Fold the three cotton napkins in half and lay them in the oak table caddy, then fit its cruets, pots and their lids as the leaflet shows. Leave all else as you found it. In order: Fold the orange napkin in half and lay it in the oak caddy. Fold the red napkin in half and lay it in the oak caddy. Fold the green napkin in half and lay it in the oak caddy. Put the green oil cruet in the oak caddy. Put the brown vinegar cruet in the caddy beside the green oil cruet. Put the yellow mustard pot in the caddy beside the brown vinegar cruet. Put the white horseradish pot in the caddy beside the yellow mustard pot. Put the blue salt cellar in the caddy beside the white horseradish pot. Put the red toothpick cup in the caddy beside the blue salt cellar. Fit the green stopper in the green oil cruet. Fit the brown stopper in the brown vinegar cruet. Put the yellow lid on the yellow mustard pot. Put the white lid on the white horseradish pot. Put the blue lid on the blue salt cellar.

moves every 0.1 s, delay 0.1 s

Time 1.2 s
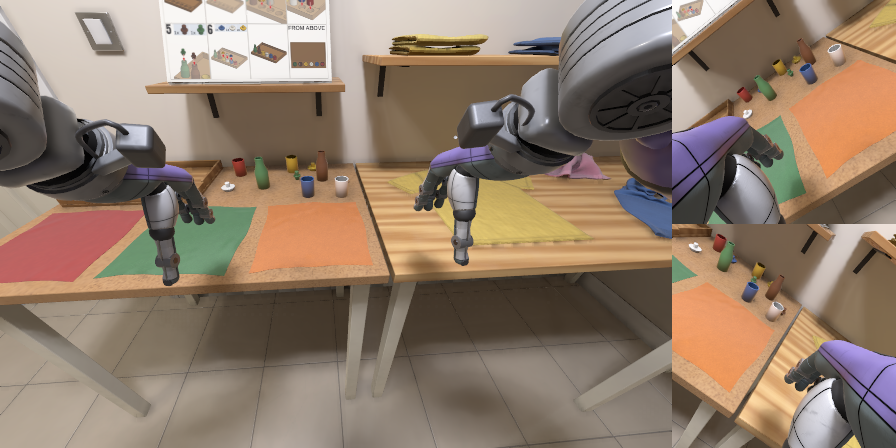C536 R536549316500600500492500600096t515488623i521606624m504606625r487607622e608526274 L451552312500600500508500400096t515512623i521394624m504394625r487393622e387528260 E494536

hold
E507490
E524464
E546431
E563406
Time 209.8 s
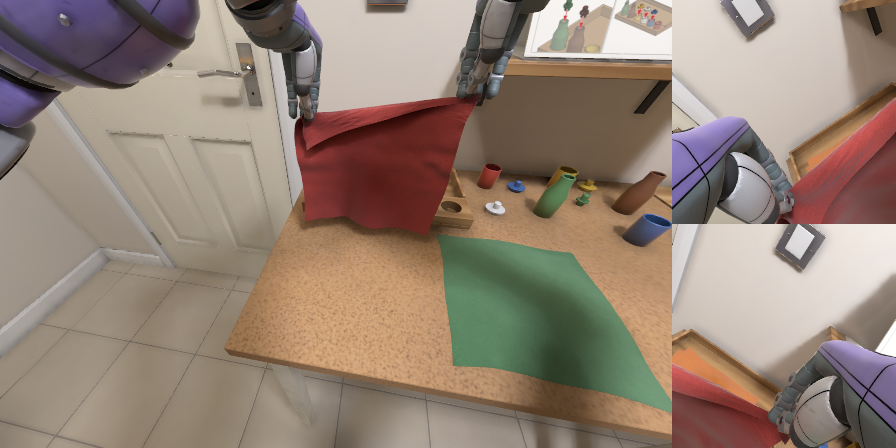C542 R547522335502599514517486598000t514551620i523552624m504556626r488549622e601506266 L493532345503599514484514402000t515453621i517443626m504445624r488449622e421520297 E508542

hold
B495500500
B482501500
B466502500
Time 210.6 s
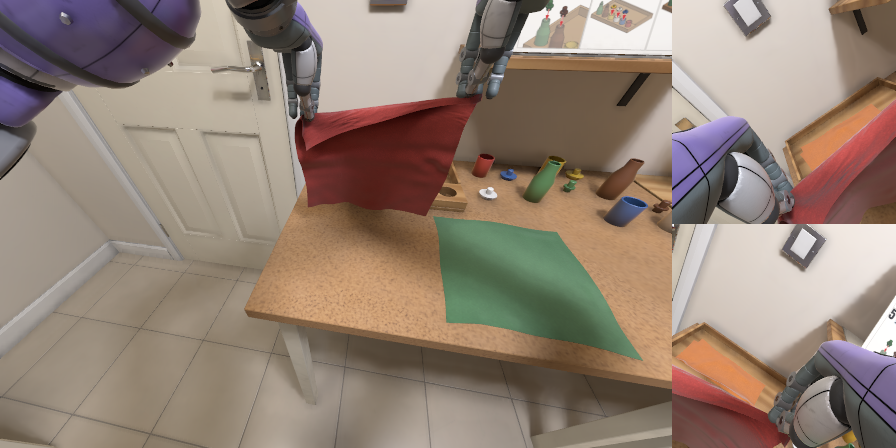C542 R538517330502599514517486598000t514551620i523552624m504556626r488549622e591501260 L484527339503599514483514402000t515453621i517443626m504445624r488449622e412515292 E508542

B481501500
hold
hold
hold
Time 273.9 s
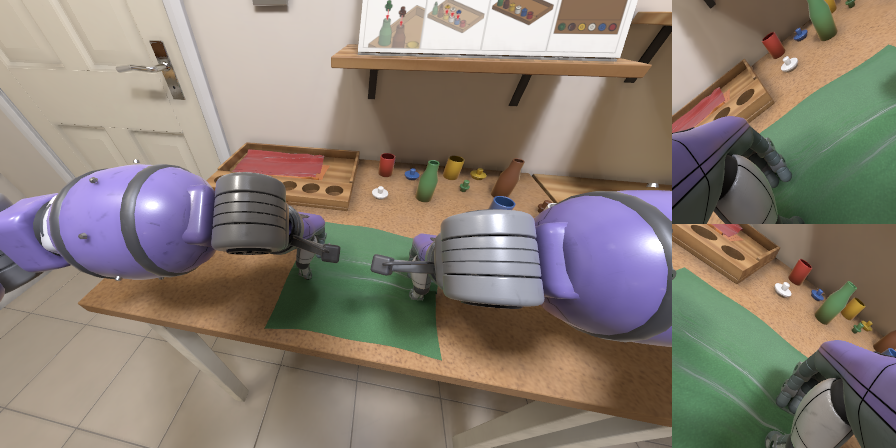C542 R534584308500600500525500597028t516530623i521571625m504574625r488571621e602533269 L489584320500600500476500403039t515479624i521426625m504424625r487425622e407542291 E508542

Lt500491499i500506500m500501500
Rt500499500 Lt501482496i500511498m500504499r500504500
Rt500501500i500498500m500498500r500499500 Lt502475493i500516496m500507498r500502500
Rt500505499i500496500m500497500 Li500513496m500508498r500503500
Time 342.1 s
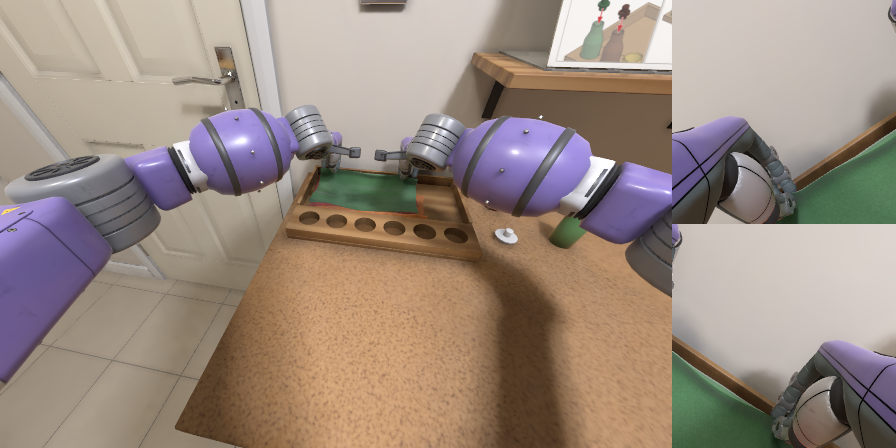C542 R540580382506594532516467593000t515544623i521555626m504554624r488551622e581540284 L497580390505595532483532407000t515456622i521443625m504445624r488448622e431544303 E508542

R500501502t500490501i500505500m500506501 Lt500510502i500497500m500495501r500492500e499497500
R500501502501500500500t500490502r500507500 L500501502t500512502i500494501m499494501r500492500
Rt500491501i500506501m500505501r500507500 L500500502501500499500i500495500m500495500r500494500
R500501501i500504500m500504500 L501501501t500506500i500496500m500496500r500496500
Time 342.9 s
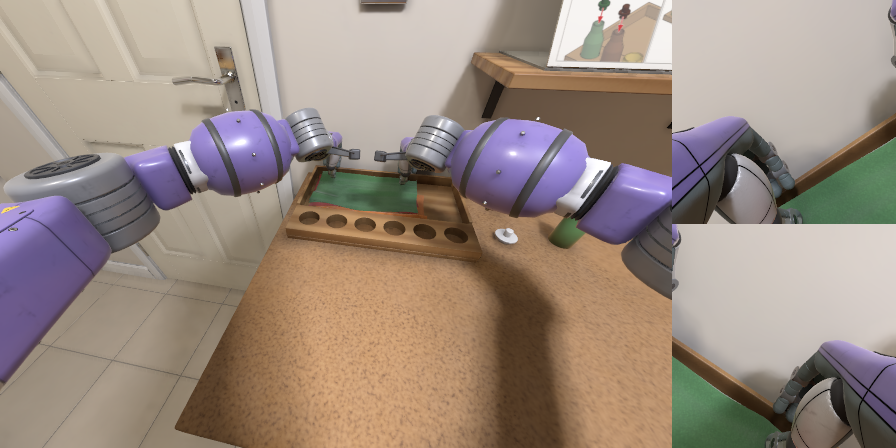C542 R540580383506594533516466593021t515529625i521565626m504565625r488565621e581540284 L497580391506594533484534407021t515471624i521435625m504435625r488435622e431543303 E508542

hold
hold
R500500502501500499500t500499500i500501500m500501500r500501500 L500499502502500500500t500501500i500499500m500499500r500499500
R501498504502500499500i500502500m500502500 L500498505503500500500t500502500r500498500
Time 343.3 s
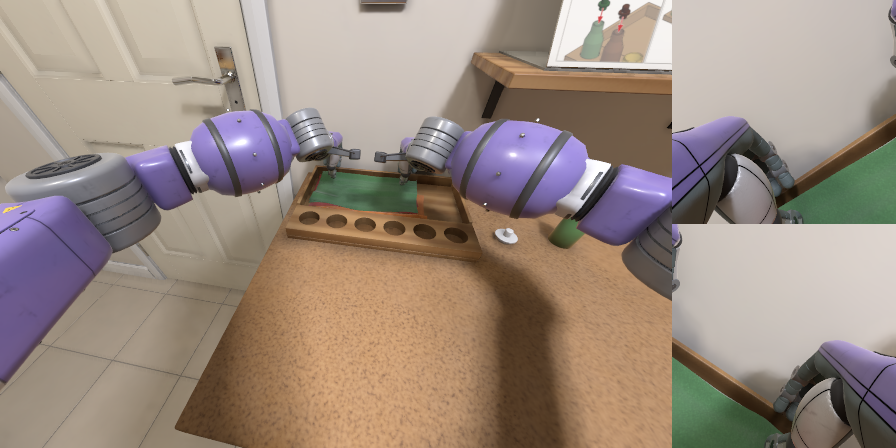C542 R541580383506594534516466592023t515528625i521565626m504565625r487566621e581540284 L497580391506594533484534407022t515472624i521435625m504434625r488434622e431543304 E508542

R501495505502500500500r500501500 L500496505i500499500m500499500
R501490504502500500500t500498500r500501500 L500491503502500500500i500498500m500499500
R500485501r500501500 L500484500501500500500m500499500
R499480497499500500500t500498500i500501500m500501500r500502500 L500480497499500500500t500501500m500498500r500499500
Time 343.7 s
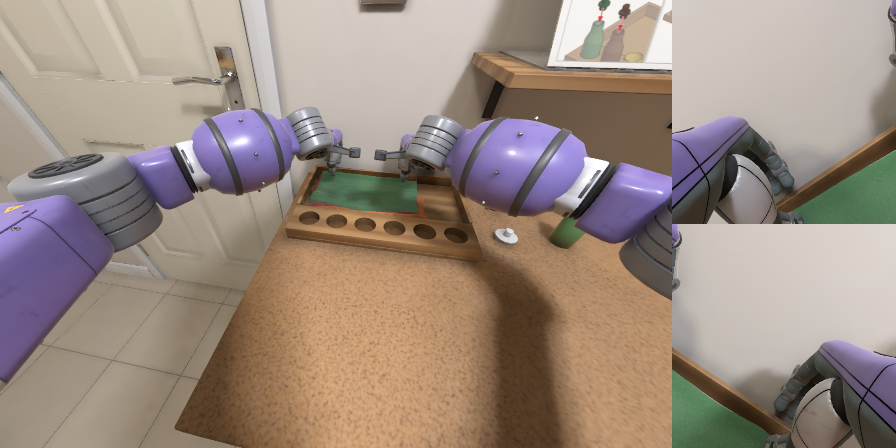C542 R541578385506593537516463592025t515527625i521567626m504567625r487567622e580540284 L497578392506593536484537409025t515474624i521433625m504433625r488432622e432543304 E508542

R499479491496500501500 L499479492496500500500i500499500
R498481485494500501500t500498500i500502500m500502500r500502500 L498481486494500501500t500502500i500498500m500498500r500498500
R497484481493500501500 L497484481493500502500
R497486479492500501500i500502500m500502500r500501500 L497486478492500502500t501503500i500498500m500498500r500498500
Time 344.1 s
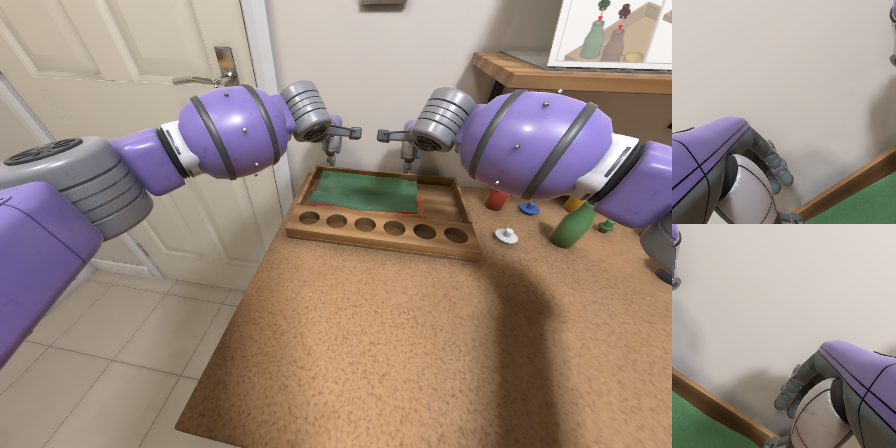C542 R540570381506594532516467593028t515525625i521568626m504568625r487569622e582535284 L497570389506594532484533407028t514474624i521431625m504431625r488431622e430539304 E508542

R498488479493500501500t501498500r500501500 L497488479493500501500e493487499
R497489479494500501500i500502500m500502500r500502500 L497490479494500501500t500503500i500498500m500498500r500497500
R497492479494500501500t500497500i500502500m500502500r500503500 L497492479494500501500t500502500i500498500m500498500
R497492479494500501500t500498500r500502500 L497492479494500501500t500502500i500497500m500497500r500497500
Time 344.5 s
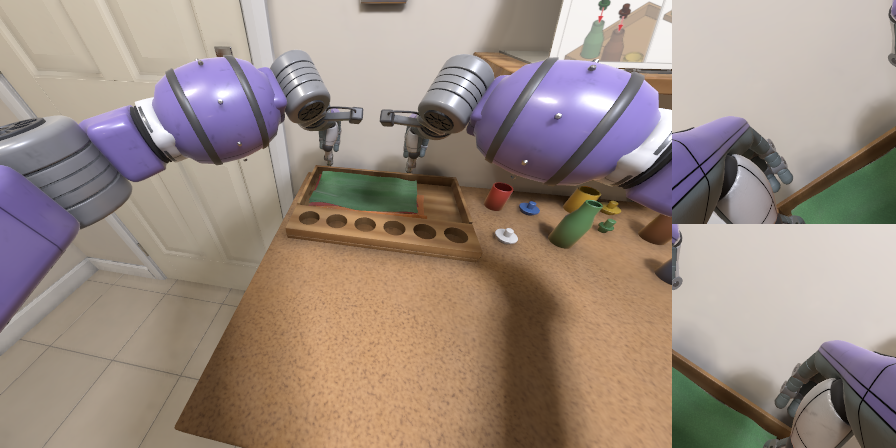C542 R539564372504597523517476596032t515523625i521570626m504570626r487571622e585531282 L495564379504597523483523404033t515477624i521429625m504429625r488429622e427534303 E508542

R497492479495500501500t500497500i500503500m500503500r500503500 L497492479495500501500t500502500r500498500
R497493479495501501500i500502500m500502500r500501500 L497493479496500501500t500503500i500498500m500498500r500498500
R497494478496500501500t500496500i500504500m500504500r500503500 L497494478496500501500t500503500i500497500m500497500r500497500
R497494477496500500500t500498500i500501500m500501500r500501500 L497494477496500501500
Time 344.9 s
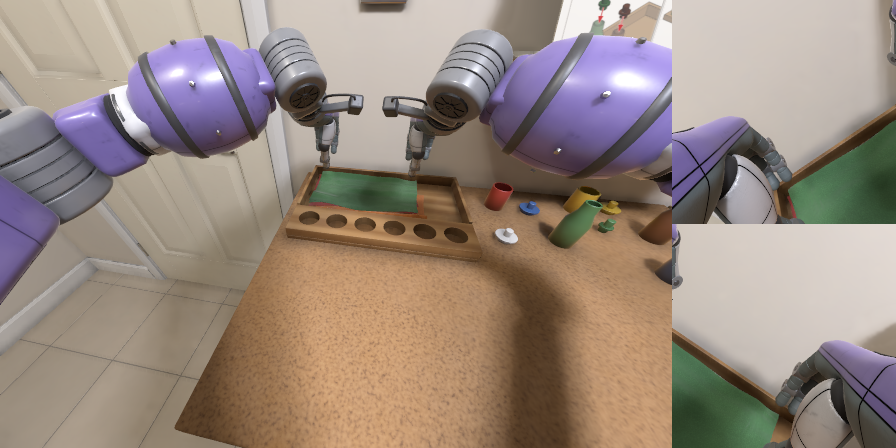C542 R538561362503599516517484597038t515520625i521573626m504573626r487574622e588528280 L494561370503599516483516403038t515480624i521426625m504426625r487426622e423532302 E508542

R497496477496500500500t500496500i500504500m500504500r500505500 L496495476496500501500t500504500i500496500m500496500r500496500e491492496
R496497476496500501500t500499500i500502500m500502500r500502500 L496496476496500500500t500503500i500498500m500498500r500498500
R497498479497500501500t500496500i500504500m500504500r500505500 L497498479497500500500t500504500i500497500m500497500r500497500
R498499484t500498500i500501500m500501500r500501500 L498500484497500501500
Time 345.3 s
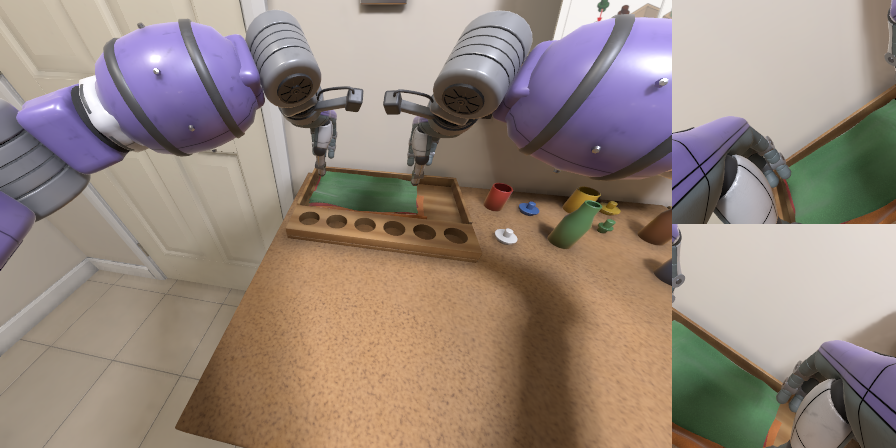C542 R536560352502599511517489598045t515517625i521577626m504577626r487578622e591527278 L492559360502599511483511402046t515484624i521423625m504422625r487422622e419530300 E508542

R498499490498500500500t500497500i500503500m500503500r500503500 L499500490t500502500i500498500m500498500r500498500
R499500494t500498500 L499500494
R499500497 Li500499500m500499500r500499500
L500500499
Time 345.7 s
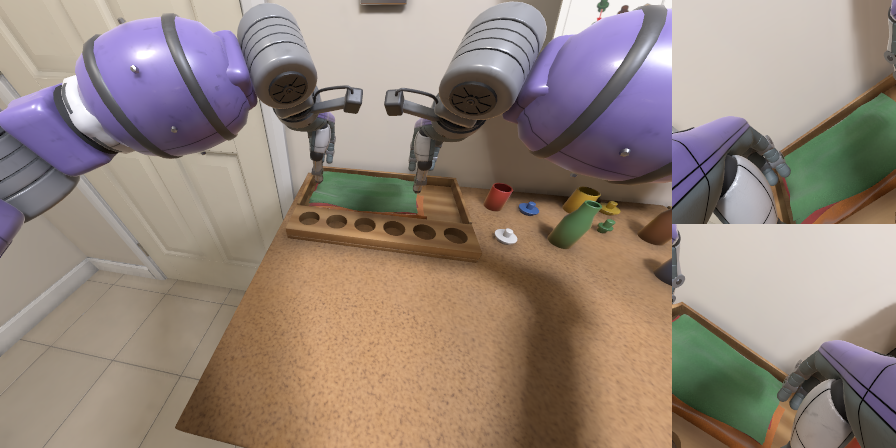C542 R535559347502600509518491598051t515514625i521580626m504580626r487580622e593526277 L492559355501600509483509402050t515486624i521421625m504420625r487420622e417530299 E508542

hold
hold
E491498
E468492
E438485
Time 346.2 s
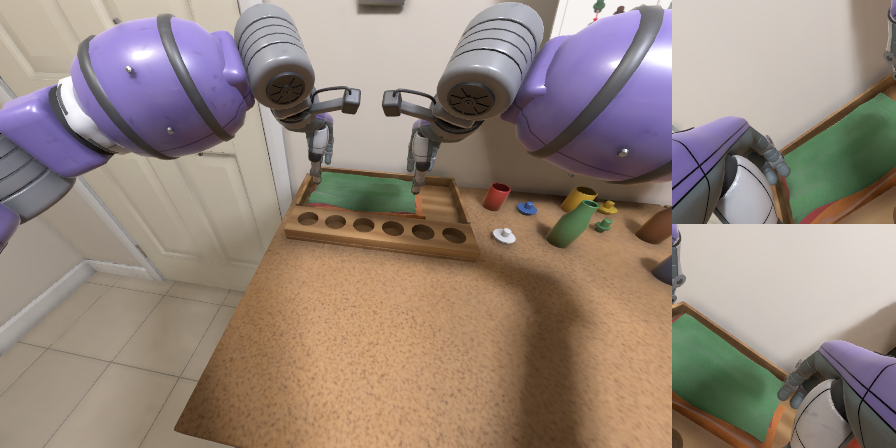C542 R535559347501600508517491598052t515514625i521580626m504580626r487581622e593526277 L491559354501600509483509402051t515486624i521420625m504420625r487419622e417530299 E507542

E415479
E413479
E433484
hold
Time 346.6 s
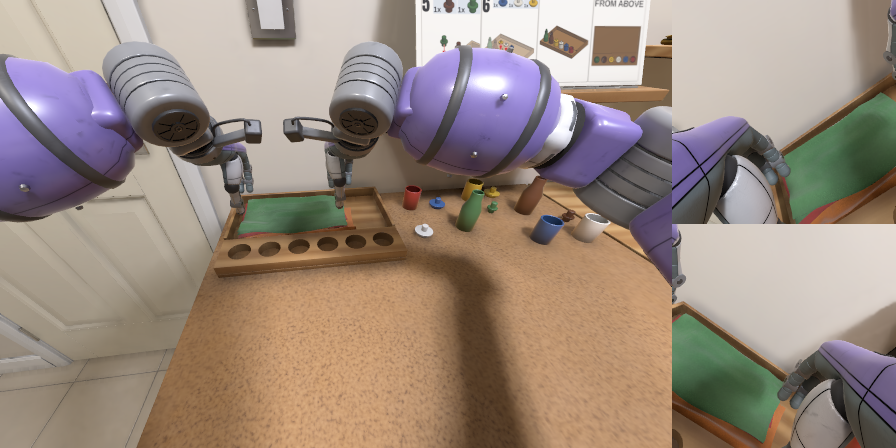C538 R500560351499600509488491599052t515514625i521580626m504580626r487581622e576527301 L457560345499600509513509401051t515486624i521420625m504420625r487419622e402530271 E488537

hold
hold
hold
hold
hold
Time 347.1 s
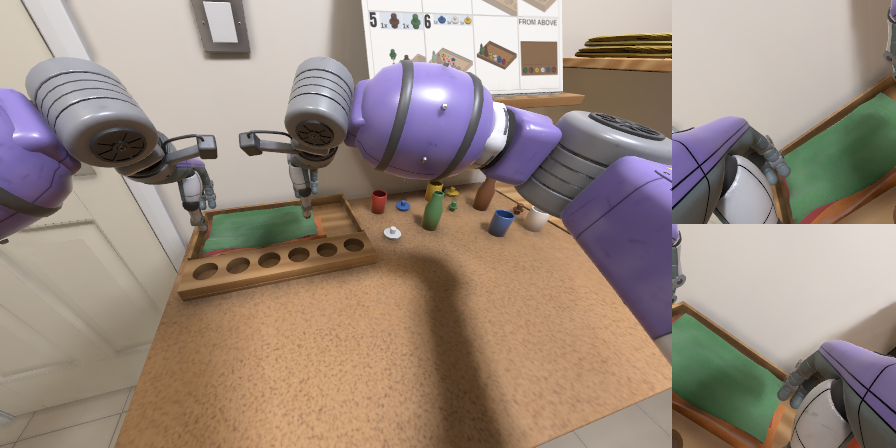C536 R486559348498600508475491596052t515514625i521580626m504580626r487581622e567526309 L443559337497600508525509404051t515486624i521420625m504420625r487419622e399529256 E483536

hold
R501500498t500499500 L498500497500501500500
R502500496t500498500i500502500m500502500r500502500 L495500493500502500500
R504500493501499500500 L491500488501503500500
R506500491t500498500r500502500 L488500482501505500500
R510501488501499500500t500497500i500503500m500503500r500503500 L483501475502507500500
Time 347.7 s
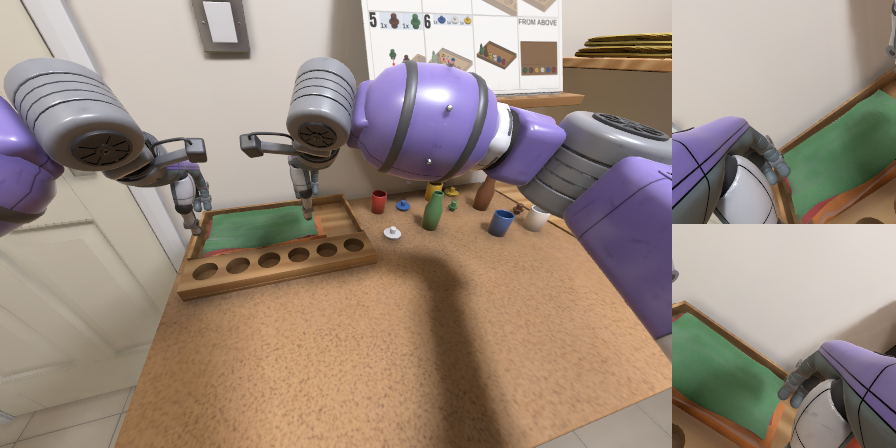C536 R487559347498600509474491596055t515512625i521582626m504582626r487582622e569526309 L441559334497600509523509403051t515486624i521420625m504420625r487419622e396530253 E483536

R513501486 L478501470502508500500
R514501485501499500500t500496500i500504500m500504500r500504500 L477501468502509500500
R516501486m500502500r500502500 L476501467502509500500e479502453
R517501488500499500500t500495500i500504500m500504500r500504500 L476501467502509500500e481500449
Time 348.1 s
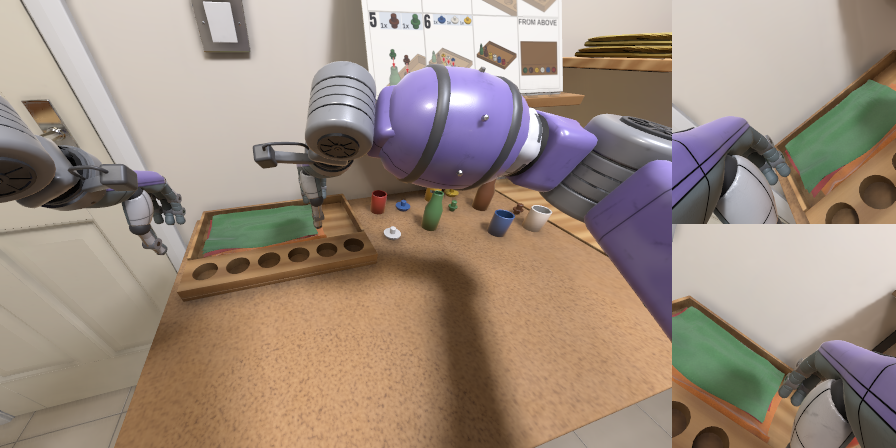C536 R492559341497599511473489596060t515509625i521585626m504585626r487585622e575526307 L433559323498599512512513401051t515486624i521420625m504420625r487419622e387532238 E483536

R517500490500499500500t500497500 L476501468502509500500
R517500492501499500500t500496500i500504500m500505500r500505500 L476502468502509499500
R518501493m500503500r500503500 L475503468502509499500
R519502494t501496500i500504500m500504500r500504500 L475503468503509500500
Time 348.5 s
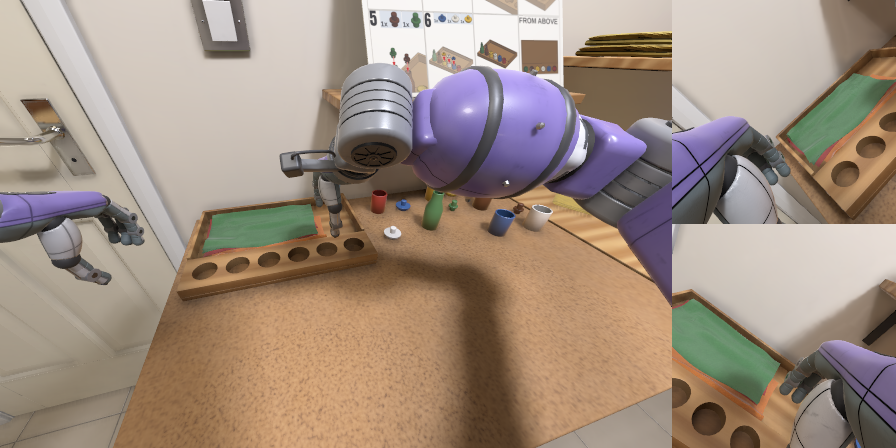C536 R499559337497599512472488595069t514505625i521589626m504589626r487589622e583527304 L422559309500599516498516401051t515486624i521420625m504420625r487419622e380532216 E483536

R520502496500500501500 L476503469503510500500
R523501497501500501500t500496500i500504500m500504500r500504500 L475504469503510499500
R524501498t500496500 L475505470503509499500
R526502499t500496500i499504500m500503500r500503500 L474507469503509499500
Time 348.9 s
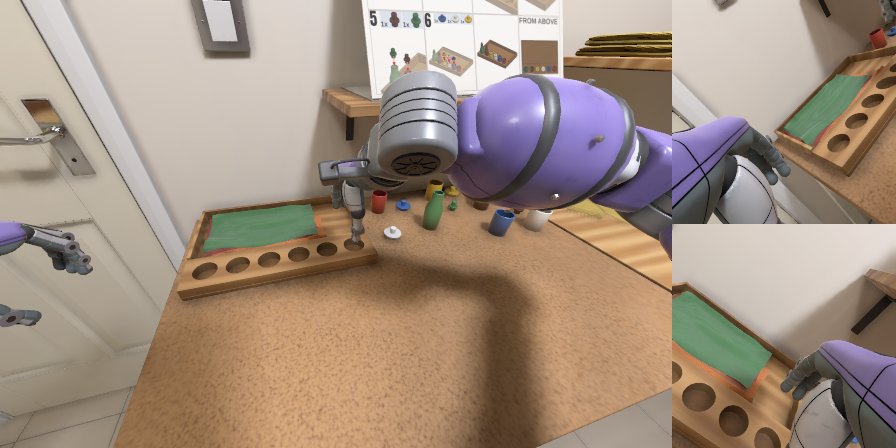C536 R508559335496599513472486595077t515501625i522593626m504593626r487594622e592528299 L412561295503598521484521404051t515486624i521420625m504420625r487419622e380532193 E483536

R527502500500500500500t500497500i499503500m500503500r500503500e525500481 L474508469503510499500
R529501501501500500500t500497500i500503500m500503500r500503500e526499478 L475507470503510499500
R531501502t500497500i500503500m500504500r500504500 L474508470503510499500e512500471
R533502504t500497500 L474509470504511498500
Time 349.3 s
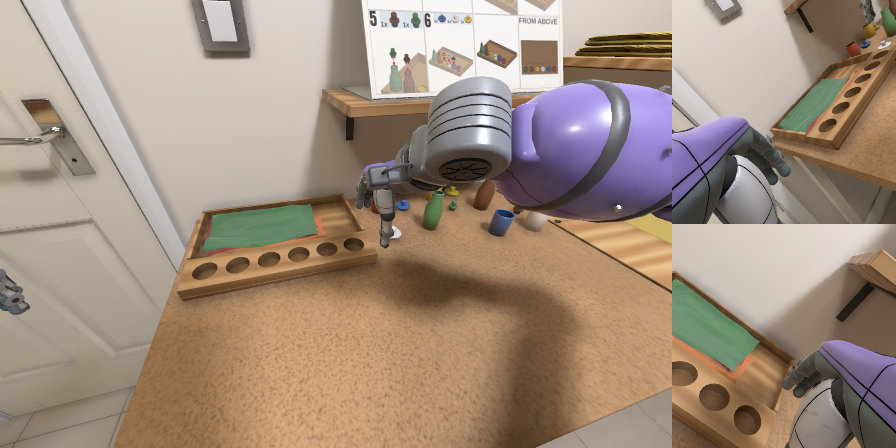C536 R519560335496599514472485595086t515496625i521597626m504597626r487598622e602529291 L401564282508596525471526408051t515486624i521420625m504420625r487419622e385530175 E483536

R533502505i500502500m500503500r500503500 L474509470504511498500
R528501505501500500500t500499500 L479508475503509499500
R523501505t500499500i500501500 L483507480503507499500
R516501503 L488505487502505499500
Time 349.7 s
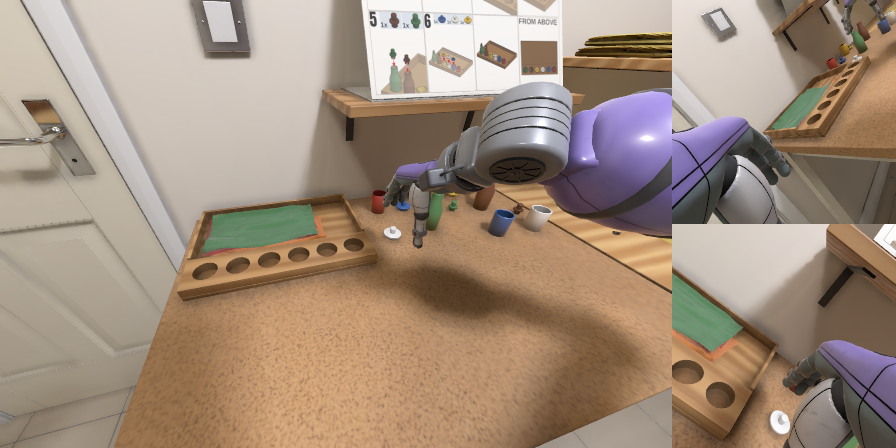C536 R533561336496599515471484595092t515493625i521601626m504600626r487601622e612530280 L391567270514595529460532414051t515486624i521420625m504420625r487419622e390531166 E483536

R509500502 L493503493501503500500
R504500501 L497502497
hold
hold
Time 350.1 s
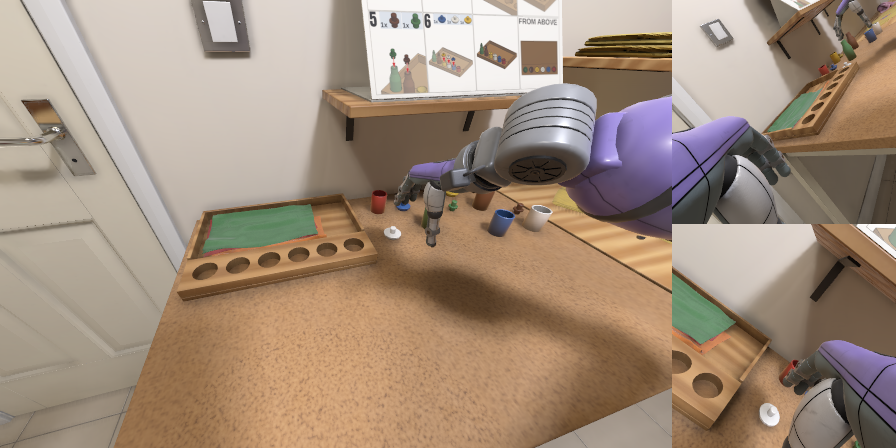C536 R537561337496599515471484595094t515492624i521601626m504601626r487601622e615531276 L388569267516594531455535417051t515486624i521420625m504420625r487419622e391532164 E483536

L500500500
hold
B500496500
B501490500
B503483500
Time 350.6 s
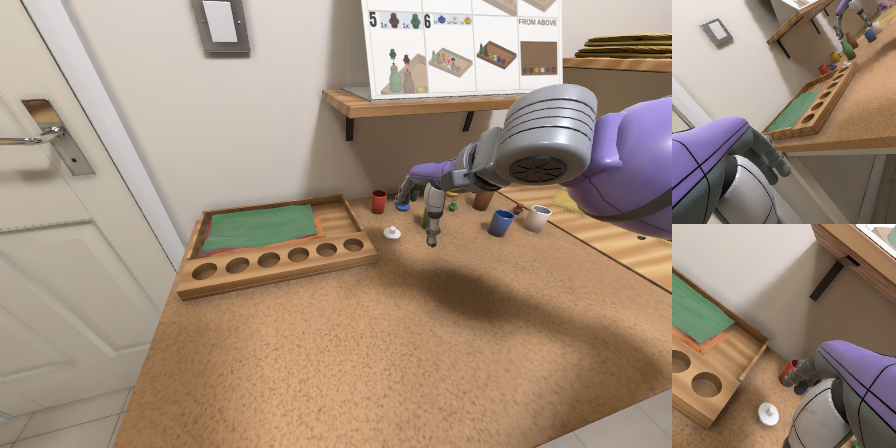C536 R538561338496599515471484595093t515493624i521601626m504601626r487601622e615531277 L388569267516594530455535417051t515486624i521420625m504420625r487419622e391532164 E483536

B505476500
B506471499
B507468499
B507467500
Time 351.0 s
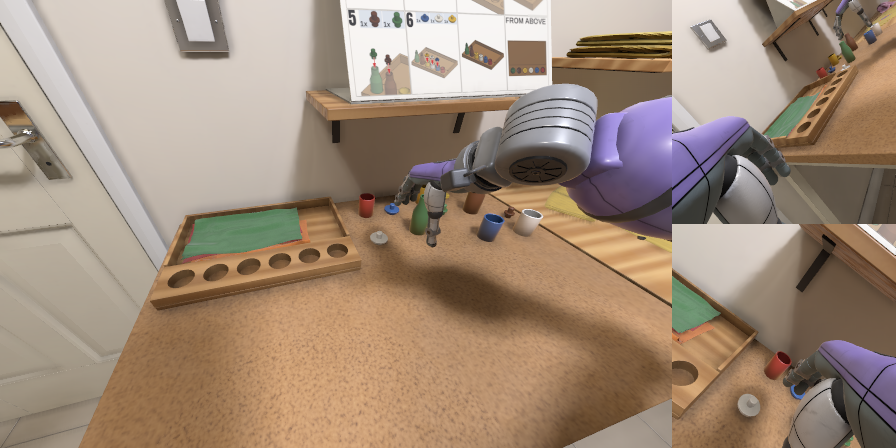C536 R539562341496599515471484594093t515493624i521601626m504601626r487601622e615531280 L389569269516594531456534417051t515486624i521420625m504420625r487419622e392533166 E483536

B506466500
B506468500
B505472499
B505477499
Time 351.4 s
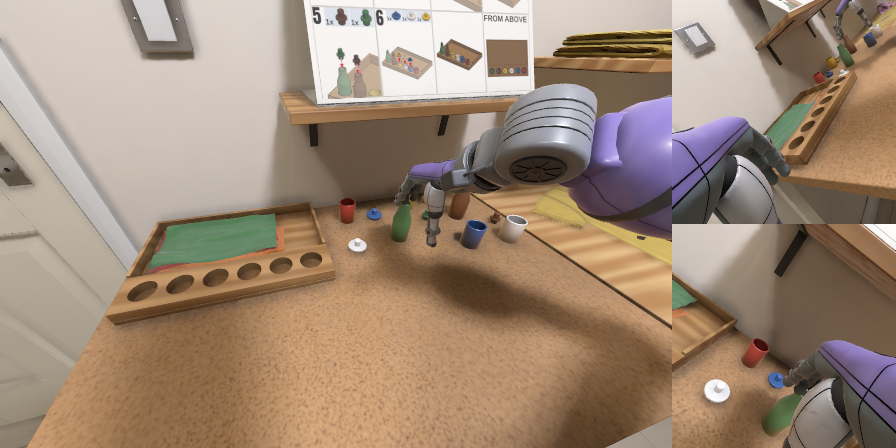C536 R539558340495599515471484594093t515493624i521601626m504601626r487601622e615528278 L389565267516594531456534417051t515486624i521420625m504420625r487419622e392529165 E483536

B504483500
B502490500
hold
hold
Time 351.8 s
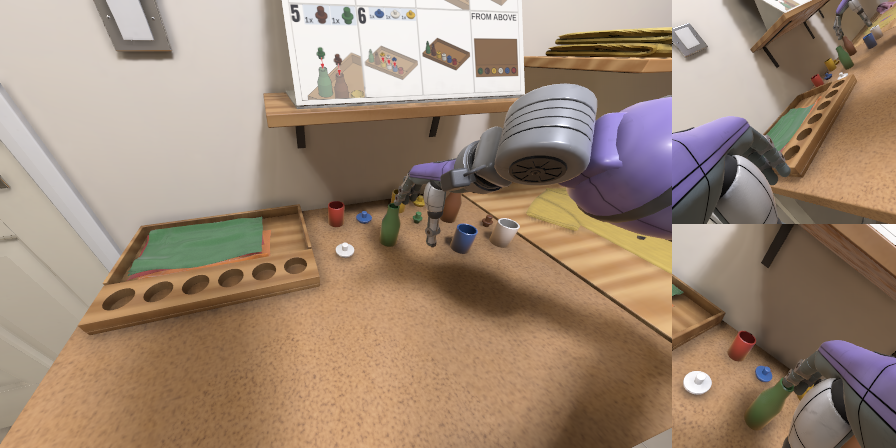C536 R535560338495599515470484594093t515493624i521601626m504601626r487601622e613530278 L386567265515594531457534417051t515486624i521420625m504420625r487419622e390531162 E483536

hold
hold
hold
hold
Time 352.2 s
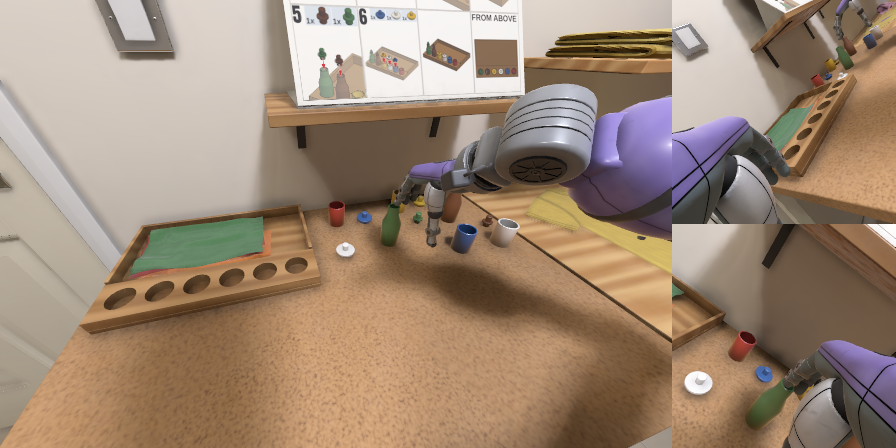C537 R537561337496599515472484595093t515493624i521601626m504601626r487601622e614530276 L387568267516594530455534418051t515486624i521420625m504420625r487419622e389531165 E483536

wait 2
Rt500499500i501501500m501501500r500497500
Rt500498499i501503499m501502499r500478497
Rt500496499i502504499m502504500r502446477
Rt500496499i502504499m502505500r503444453
Rr502465449
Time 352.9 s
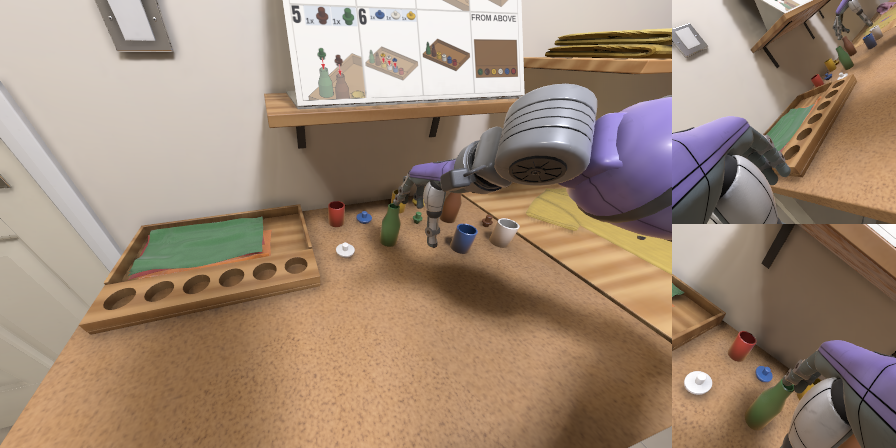C536 R534560338495599515470484594096t515490624i522603625m505604625r489561611e613530278 L386568265516594531457534417051t515486624i521420625m504420625r487419622e390531163 E483536

Rr501490467
Rr501501489
Rr500500497
R500500501
R499500504501500500500
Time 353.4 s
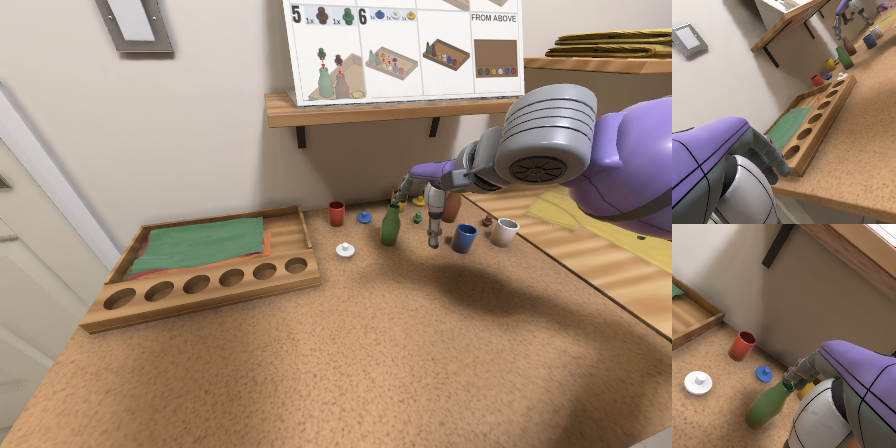C536 R534560338495599515470484594096t515487623i524605625m506606626r490541568e613530278 L386568265516594531457534417051t515486624i521420625m504420625r487419622e390531163 E483536

R498500508503500501500i500501500r500500499
R497501514505500502500
R496501519506500502500t500502501i500499501m500499500
R495502524507500502500t500506502i500496501m500497500r500500499
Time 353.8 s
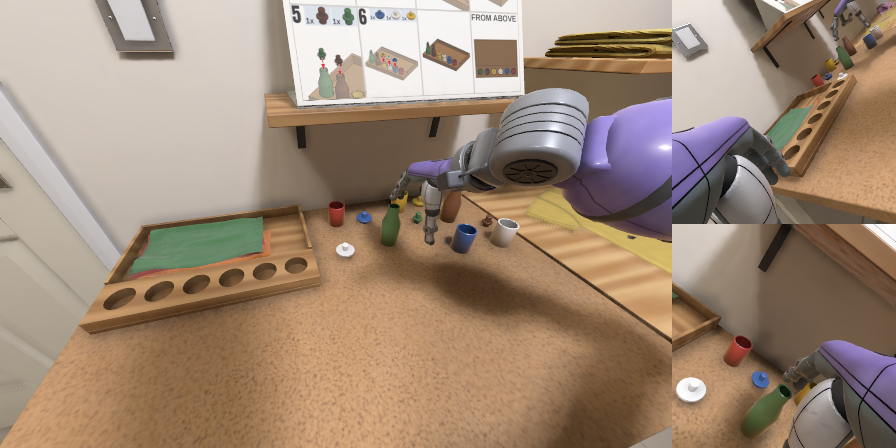C536 R534560342494598519470480593096t515487623i524605624m506606626r490540566e612530279 L386568265516594531457534417051t515486624i521420625m504420625r487419622e390531163 E483536

R494503526507500502500t500503501i500497501r500501500
R495505523r500500501
R496506518t500503500i500501499m500497500r500500501
R497509514499500500500t500503501i500503499m500499500
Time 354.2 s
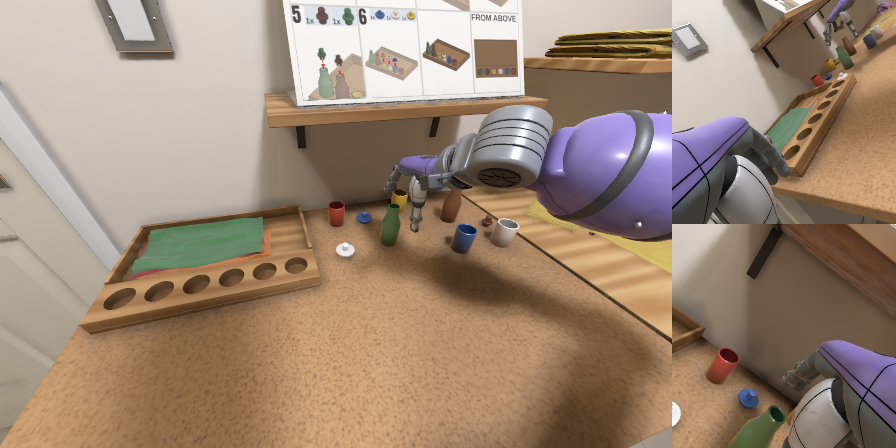C536 R531561352492596527471472591096t515491624i523600626m506604626r490541566e610532283 L386568265516594531457534417051t515486624i521420625m504420625r487419622e390531163 E483536

R497512513497500499500t500501500
R498514511495500498500t500504500i501501499m500496500
R498515508495500498500i501495499m500491500
R499515504496500499500t500504500i500493499m500496500
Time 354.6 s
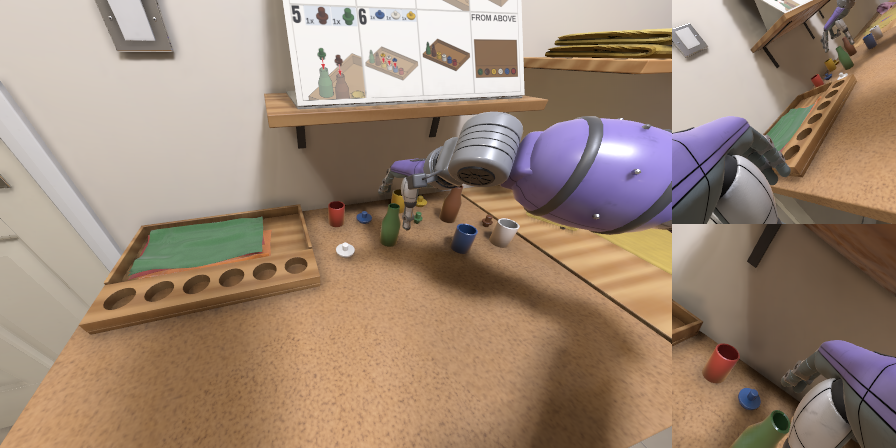C536 R530566357493597523470476592092t515494625i523600626m506602626r490540567e606533287 L386568265516594531457534417051t515486624i521420625m504420625r487419622e390531163 E483536

R500514501497500499500t500504500i500494499m500495500
R500513500497500499500t500504500i500499499m500495500
R500513501497500499500t500507500i500496500m500491500
R500514501t500503500m500495500
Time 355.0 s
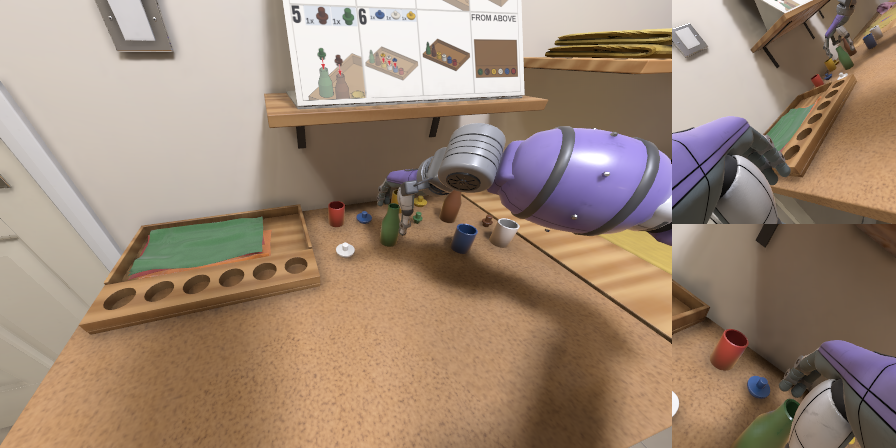C536 R530572358495598517470482594078t515500625i524592626m506594626r490540567e605534288 L386568265516594531457534417051t515486624i521420625m504420625r487419622e390531163 E483536

R500513500498500500500t500503500i500495500m500495500
R500511500498500500500t500503500i500496500m500495500
R500508500i500496500e499498501
R500506500t500503500i500496500
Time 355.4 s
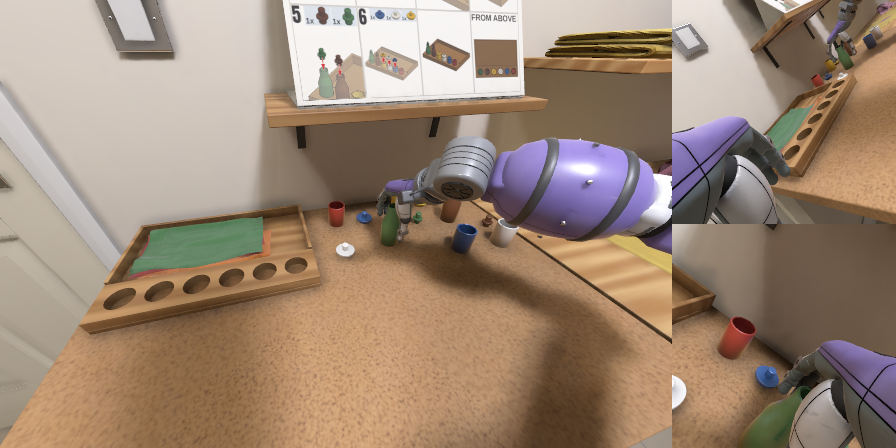C536 R530578358495599514470485594067t515505625i524587626m506586626r490540567e604536289 L386568265516594531457534417051t515486624i521420625m504420625r487419622e390531163 E483536

R500502500t500503500
R500502500499500500500t500503500
Rt500502500i500499500m500498500r500500499
R500500500t500499500m500499500
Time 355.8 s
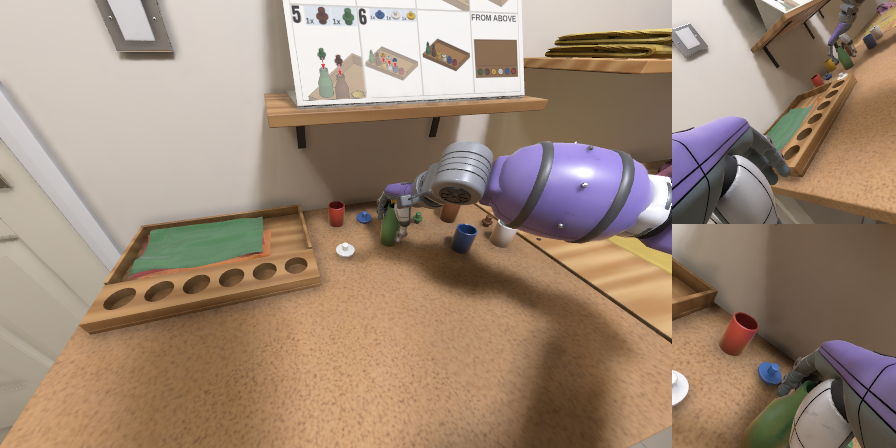C536 R530579358495599513470486594061t515508625i524583626m506584626r490540567e604535289 L386568265516594531457534417051t515486624i521420625m504420625r487419622e390531163 E483536

Rt500501500
Rt500499500m500499500
Rt500504500i500498500m500498500
R500500501t500504500i500495500m500495500
Rm500495500
Rt500504500i500495500m500494500
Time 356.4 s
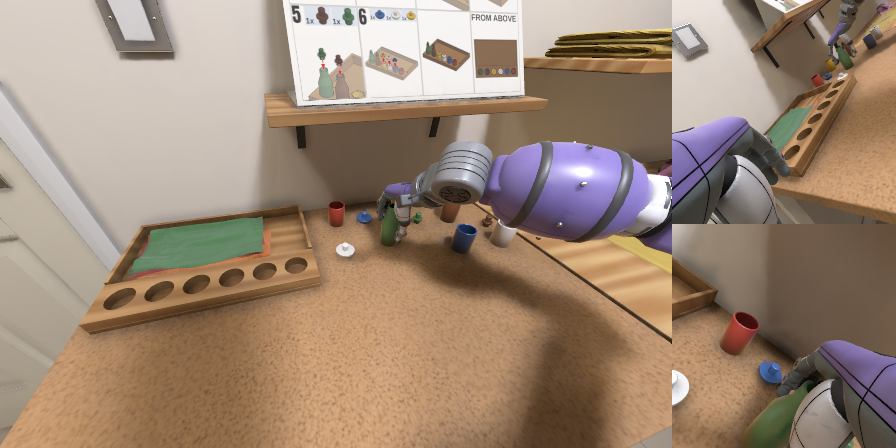C536 R530579359495599513470486594055t515511625i523581626m506581626r490540566e604535289 L386568265516594531457534417051t515486624i521420625m504420625r487419622e390531163 E483536

Rt500504500i500495500m500494500
Rt500504500i500495500m500494500
Rt500504500i500495500m500494500
Rt500504500i500494500m500494500
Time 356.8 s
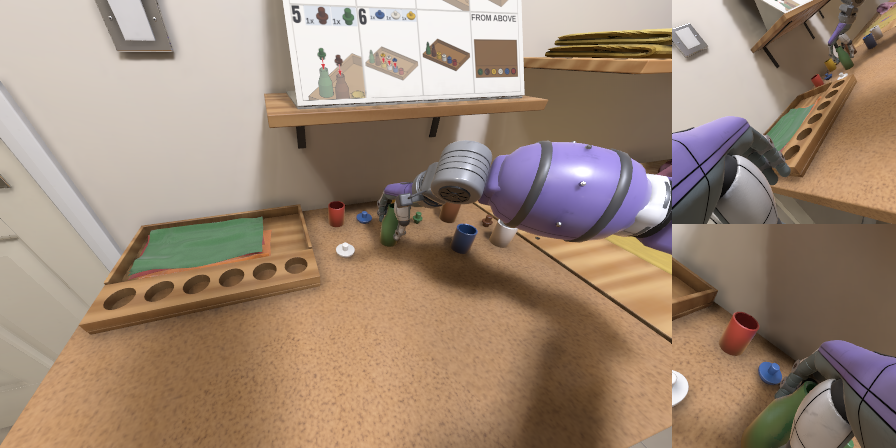C536 R530579359495599513470486594044t515515625i523575626m506573626r490540566e604535289 L386568265516594531457534417051t515486624i521420625m504420625r487419622e390531163 E483536

Rt500505500i500495500m500497500
Rt500501500i500494500m500500499
Rt500507499i500497499m500496498
Rt501515497i499494498m500492497r500500498
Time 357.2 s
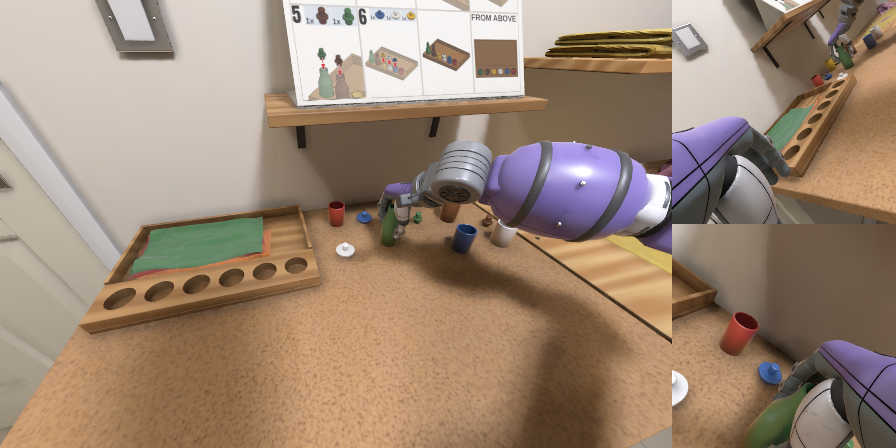C536 R530579359495599513470486594038t515517625i524570626m506570626r490540566e604535289 L386568265516594531457534417051t515486624i521420625m504420625r487419622e390531163 E483536

Rt501517497i499494498m500491498r500500497
Rt501517497i499492499
Rr500500497
Ri499492498r500500497
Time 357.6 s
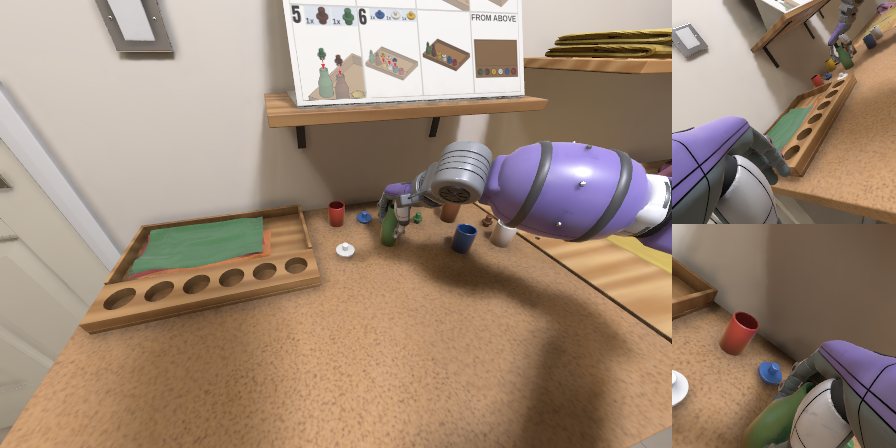C536 R530579359495599513470486594035t515519625i524569625m506569625r490540563e604535289 L386568265516594531457534417051t515486624i521420625m504420625r487419622e390531163 E483536

Rm500491497
Rr500501497
R500499500
R500497500
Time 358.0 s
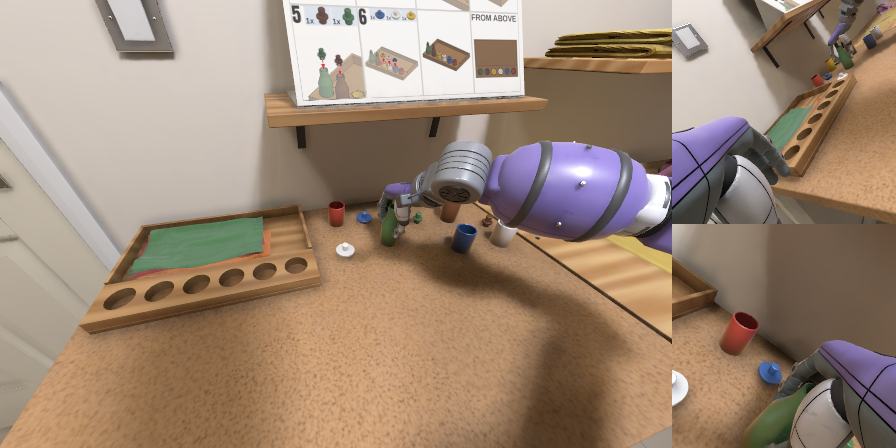C536 R530579359495599513470486594035t515519625i524569625m506568625r490541560e604535289 L386568265516594531457534417051t515486624i521420625m504420625r487419622e390531163 E483536

R500493499m500492498r500501498
R500488497
R498484495
R495481491t501517496m500492497r500501498
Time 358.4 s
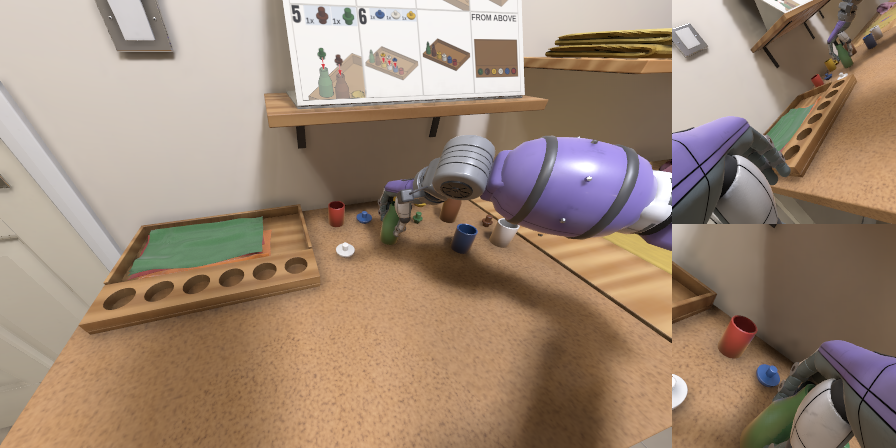C536 R530577358496599513470486594035t515519625i524569625m506568626r490542557e604534289 L386568265516594531457534417051t515486624i521420625m504420625r487419622e390531163 E483536

R492482487500499499500t501520496i499492498m500491497
R488484482t501522495i499491498m500490496
R485487480500498500500t501523494i499490497m500489496
R485491481
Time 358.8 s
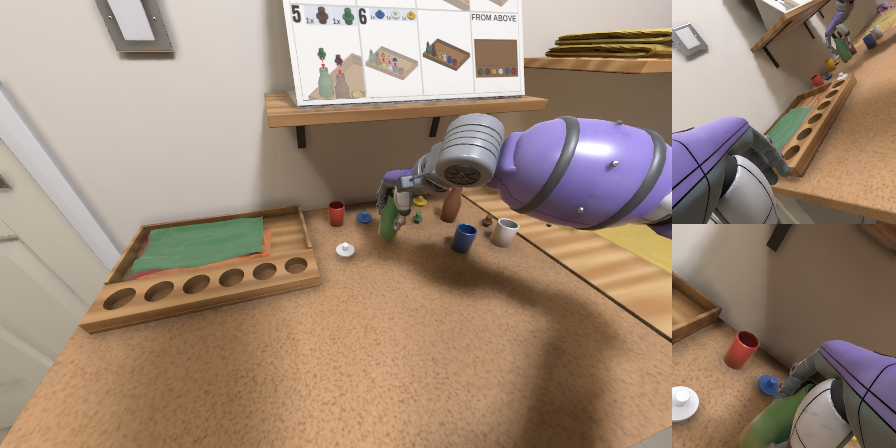C536 R527569353496599513469486594035t516519625i524569625m506568626r490543555e604532289 L386568265516594531457534417051t515486624i521420625m504420625r487419622e390531163 E483536

R487495484500498500500
R490497488i498490498
R493499493
R497500497
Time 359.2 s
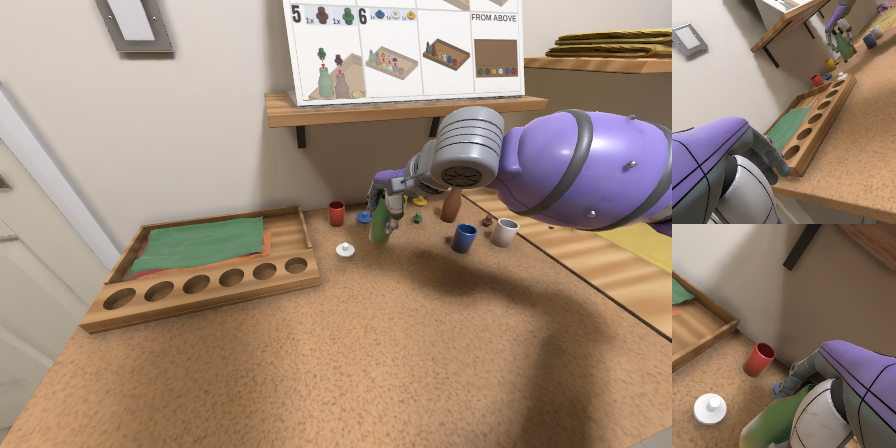C536 R521567346496599513467486593034t516519624i524569625m507568625r490543555e603531290 L386568265516594531457534417051t515486624i521420625m504420625r487419622e390531163 E483536

R499500499
hold
hold
R497499499
R493499497
